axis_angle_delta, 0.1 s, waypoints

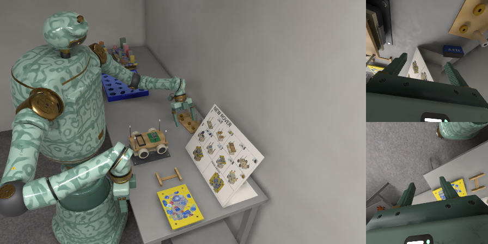R 376 -366 223, 1 0 -100, -26 97 0, 62. L 523 264 130, 30 -29 -91, 76 64 4, 96. Base. Camera 606 -930 1008, -6 80 -59, 99 12 6

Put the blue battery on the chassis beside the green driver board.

right position: 0.1 0.0 0.0; rotation: 0.38 0.83 -0.40 0.7
left position: 8.6 4.1 -3.0; rotation: -0.72 -0.28 0.64 3.9
base: 0.0 0.0 0.0
